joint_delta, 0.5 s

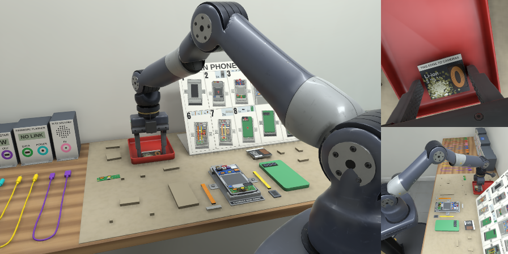R joints 2 66 46 0 68 26, 681 -21 19, 0 0 -100, -47 -89 0, 66. Torso joints 469. Base. Camera -87 488 427, 71 -62 -34, -67 -74 -3

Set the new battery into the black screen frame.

R495384668500448498500
